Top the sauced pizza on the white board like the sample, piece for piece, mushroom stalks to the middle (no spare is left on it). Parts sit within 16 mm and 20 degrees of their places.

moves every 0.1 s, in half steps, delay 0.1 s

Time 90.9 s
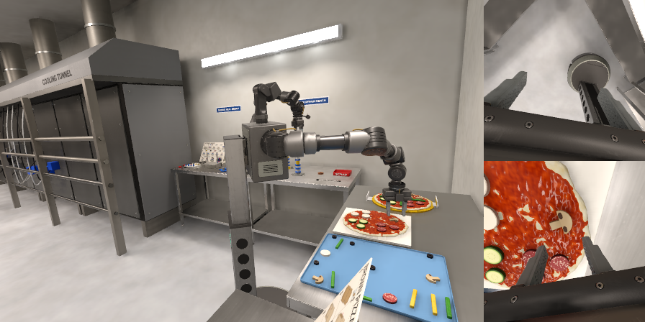C511 R675637529501600500596500473054e630539498 L596554690500600500510500400110e537469709

R472486397500546500500
R470490396500546500500
R470492398501546502500
R472496395501546502500
R472498397500546500500
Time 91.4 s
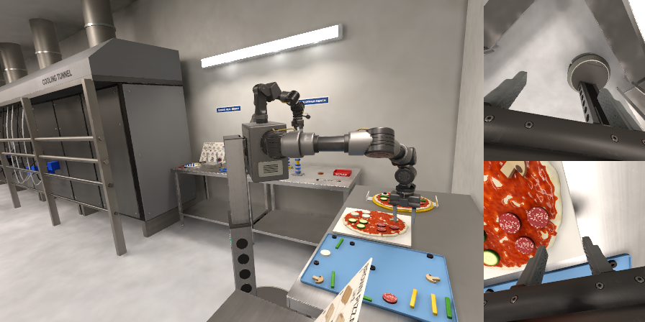C511 R668633503500600500577500436054e622537473 L597553690500600500510500400110e537469709

R472502395500546500500
R472504395500546500500
R472506395498544501500
R472506397498544501500
R472510397500546500500
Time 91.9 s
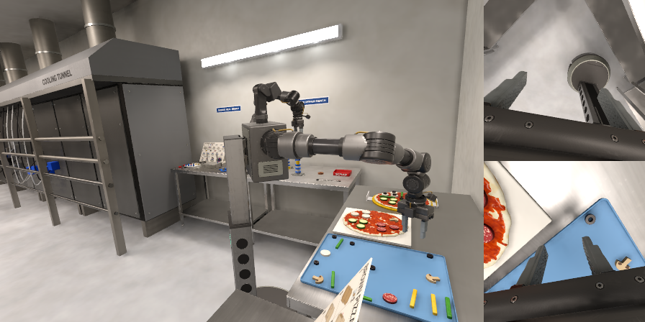C511 R661633476500600500546500411054e610538455 L596553690500600500510500400110e537469709

R472514397500546500500
R472518397500546500500
R473522399500546500500
R476530409500546500500
R478536421500544500500
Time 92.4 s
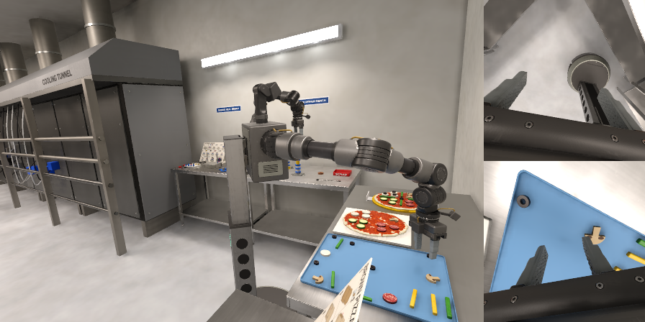C511 R654637450500600500506500400054e599541443 L596553690500600500510500400110e537469709

R485538446498536501500
R491536467498526501500
R498524488499514498500e503508501
hold
hold
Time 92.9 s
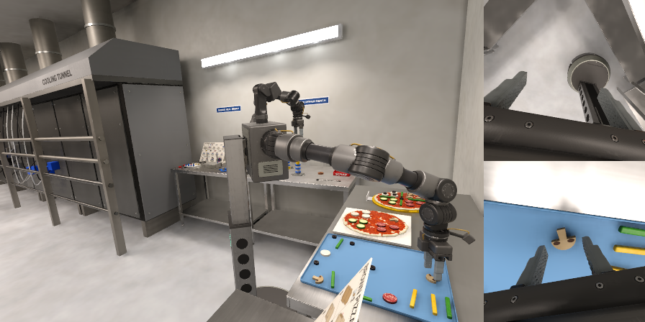C511 R650646437500600500478500403054e597546442 L597553690500600500510500400110e537469709

hold
hold
R500518500500498500500
R498534501500496500500
R498532501
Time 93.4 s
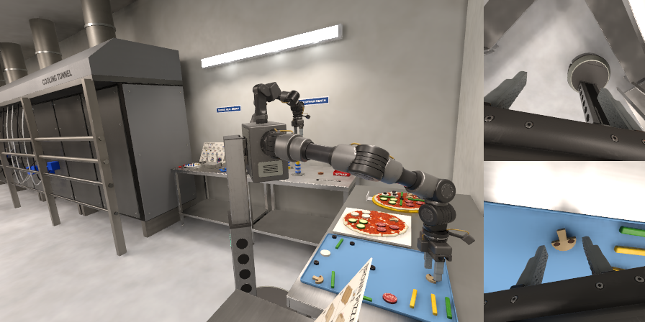C511 R650647437501600500478500403054e597547442 L596553690500600500510500400110e537469709

R500516500
hold
hold
R500498500500500500485
hold
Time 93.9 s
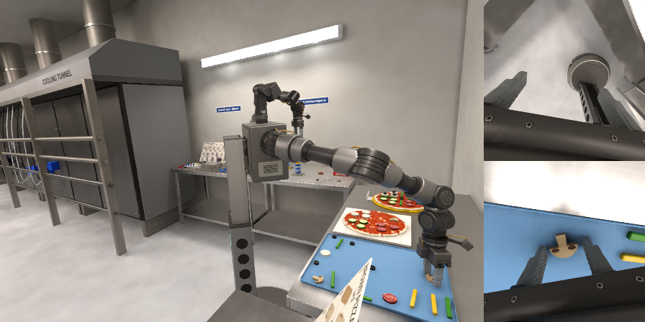C511 R650652437500600500479500402054e598549443 L596553690500600500510500400110e537469709

hold
hold
hold
hold
R500482500
R501464504500502500500
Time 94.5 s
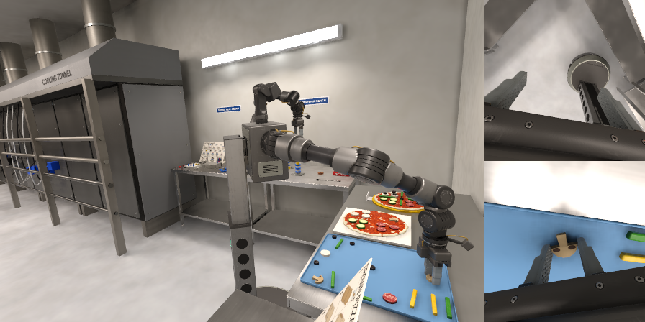C511 R650652437500600500479500402040e598549443 L596553690500600500510500400110e537469709

R504448522500514500500
R508444546500528500500
R514450571500544500500
R519462591501554502500
R521470603501560502500
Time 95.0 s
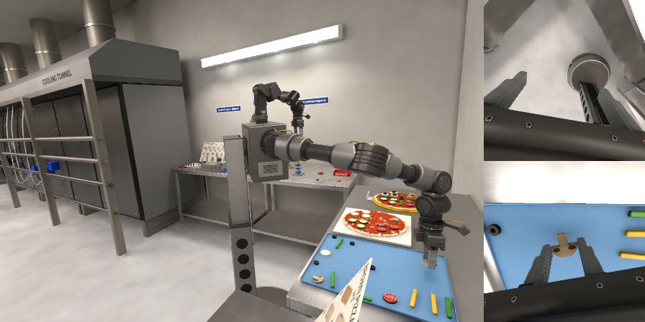C511 R652640445501600500461500408040e597544441 L596553690500600500510500400110e537469709

R523476607500560500500
R523482607500560500500e541498539
R521486609500560500500e546488547
R521488609500562500500e553482555
R521490609500562500500e553486560
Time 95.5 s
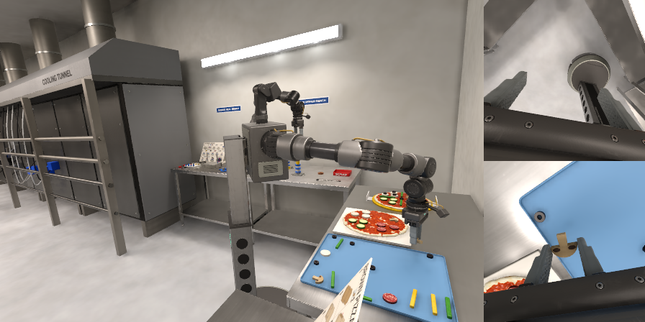C511 R658634472500600500420500440040e606542450 L596553690500600500510500400110e537469709

R523492608502560499500e552488562
R523494608503560501500e547494568
R523496607500560500500e546496575
R521498607500560500500e542496578
R521500609500562500500e543500585
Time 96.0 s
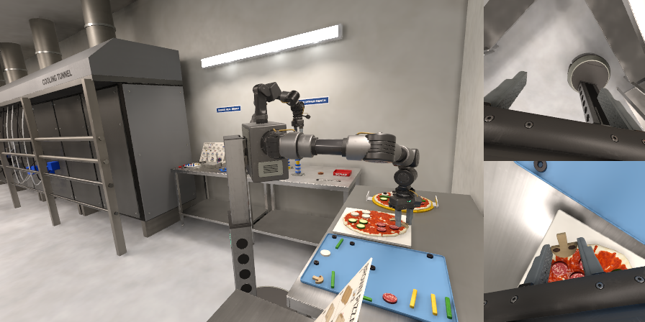C511 R664632500500600500401500489040e619540467 L597553690500600500510500400110e537469709

R521500607500560500500e537500587
R521500609500560500500e535502594
R523504607500560500500e528508596
R521508607502562499500e527504601
R522508605502560499500
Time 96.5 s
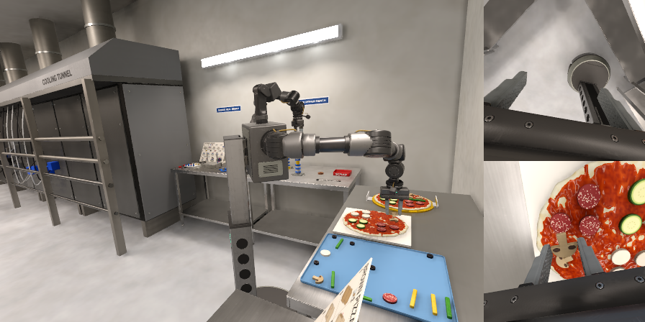C511 R669633528500600500409500542040e628540490 L596553690500600500510500400110e537469709

R521512603499560498500
R518518593500558500500
R514520569500548500500
R510520545500536500500
R505514520499520498500
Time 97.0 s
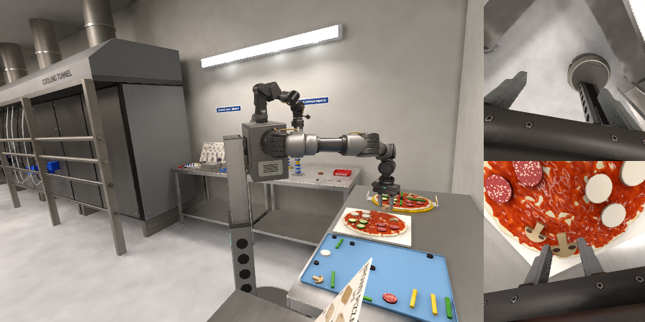C511 R675636552499600500441500580040e631546516 L597554690500600500510500400110e537469709

R502506506
hold
hold
hold
R500516500
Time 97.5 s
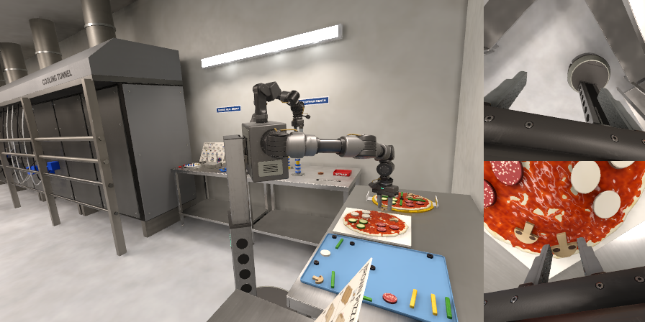C511 R675638554500600500448500585040e631548520 L596553690500600500510500400110e537469709

R500532500
R500538500
R502532499
R500524500
R500514500500500500508
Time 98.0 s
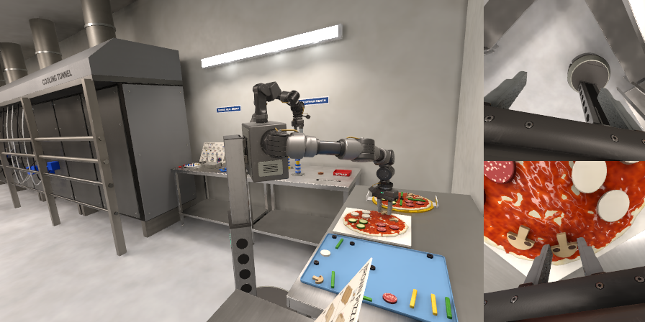C511 R675645554500600500448500585040e630552522 L597553690500600500510500400110e537469709

hold
hold
hold
hold
hold
R500482500
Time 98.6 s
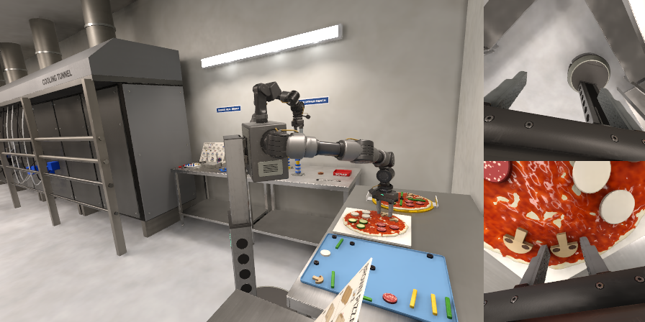C511 R675647554500600500448500585048e630553523 L597553690500600500510500400110e537469709

R499464496
R489456474502498499500
R478460444e508462408
R467468418500496500500e501456389
R457476403500494500500e495456383
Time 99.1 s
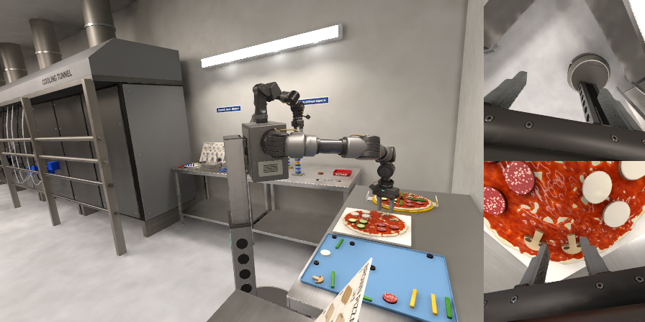C511 R673638547501600500447500585048e631548512 L597554690500600500510500400110e537469709

R450482399501494502500e486472382
R448486400501494502500
R445490403501494502500
R443492405500494500500
R438492407500494500500
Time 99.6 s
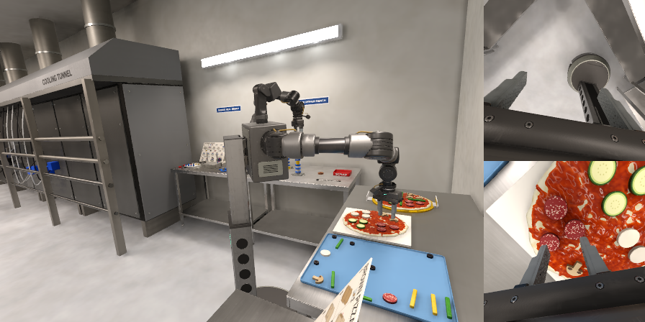C511 R659634522500600500442500582048e626541482 L597553690500600500510500400110e537469709

R436494408
R433494411499496503500e448486412
R429496413499494503500
R426498416500492500500
R425498418500494500500
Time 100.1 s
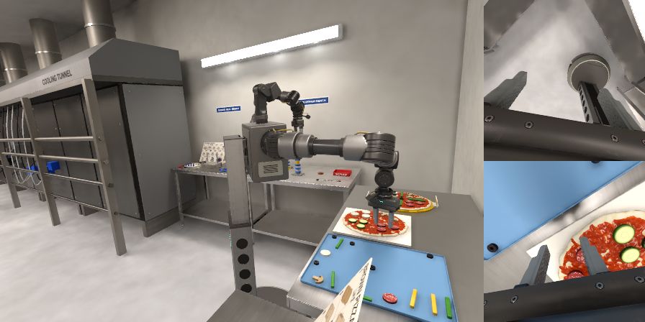C511 R642633499500600500438500579048e612538457 L597553690500600500510500400110e537469709

R423500419500494500500
R420500422501494502500
R417502427
R414502431498496501500
R412502431498494501500e408496443
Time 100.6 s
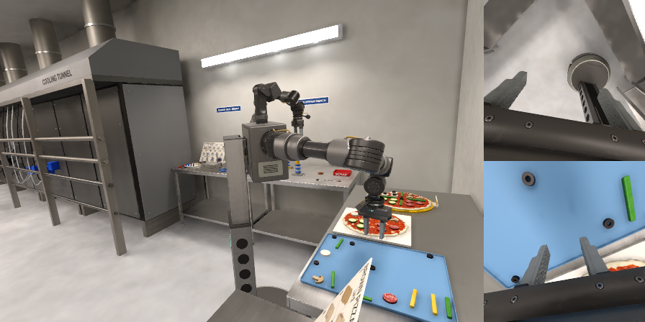C511 R621633479500600500435500576048e591539437 L596553690500600500510500400110e537469709

R408502433500494500500
R409504439501494502500
R407506440501494502500
R405508442500494500500
R403508447500494500500
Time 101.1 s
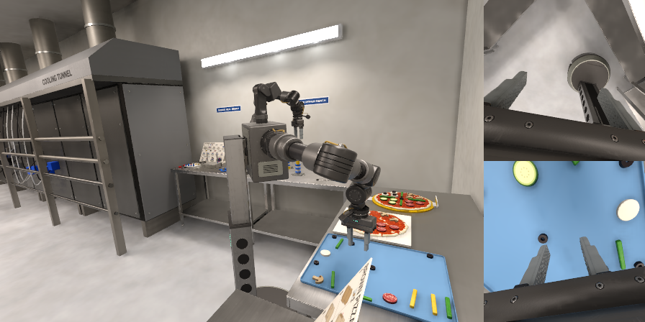C511 R598634463500600500431500572048e564539424 L596553690500600500510500400110e537469709

R400510450498494501500
R399512453498494501500
R398518457
R401522459500496500500e377494507
R404528464500494500500e385500515
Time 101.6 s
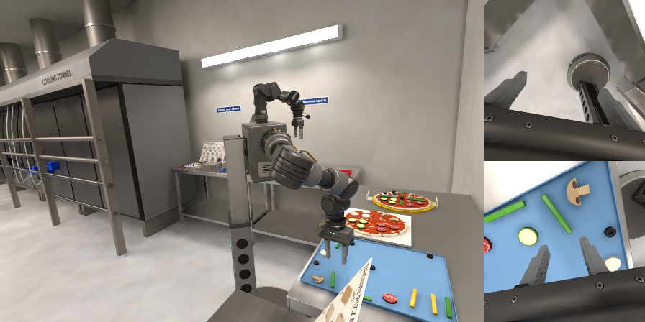C511 R572638451500600500427500569048e532539420 L596553690500600500510500400110e537469709

R415532470500494500500e402502517
R441536483500496500500
R464534489500496500500
R485522495
hold
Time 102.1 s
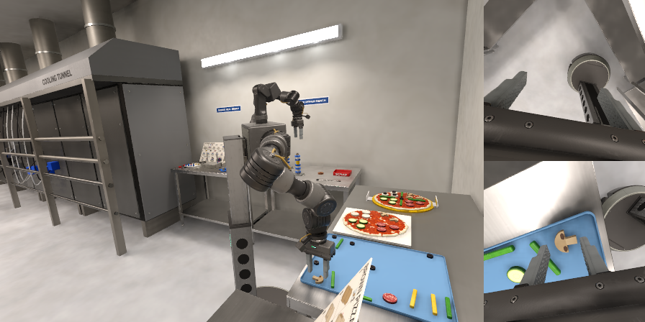C511 R556646446500600500424500565048e512540423 L596553690500600500510500400110e537469709

hold
hold
hold
R504506505e520496495 Le504494505
R508512510e525496493
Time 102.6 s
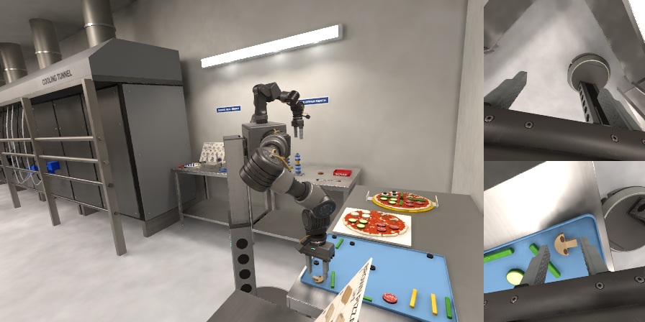C511 R555646445501600500424501565048e511540423 L596553690500600500510500400110e537469709

R507520508e527506497
R503526503
R500520500
R500510500e514496497
hold
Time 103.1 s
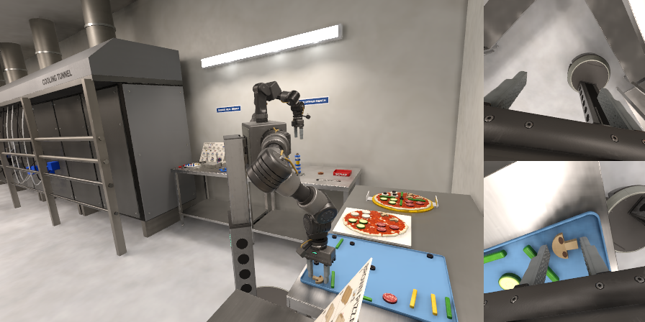C511 R557651447500600500424500565048e516541422 L597553690500600500510500400110e537469709

R500502500
hold
R500500500500500500488
hold
hold
hold
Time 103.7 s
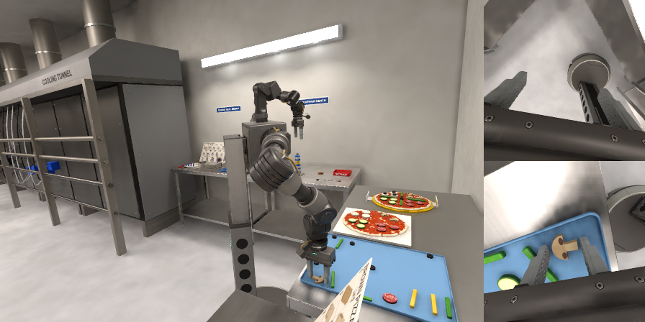C511 R556652447500600500424500565047e518540422 L596553690500600500510500400110e537468710

hold
hold
hold
hold
R500482500
R504464501
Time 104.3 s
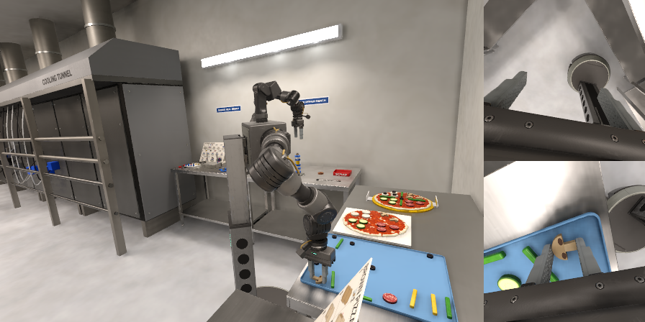C511 R556652447500600500424500565036e518540422 L596553690500600500510500400110e537468710

R522448507500496500500
R546444518500490500500
R576450528501486502500
R597462536501482502500
R608472542500480500500
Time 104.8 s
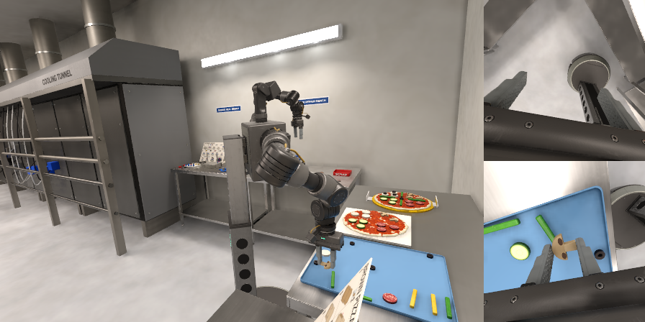C511 R567639451500600500420500560036e523537421 L596553690500600500510500400110e537468710

R608478547500480500500
R603482551500482500500
R602486555500482500500
R599490558498480501500
R598492561500480500500e625498536
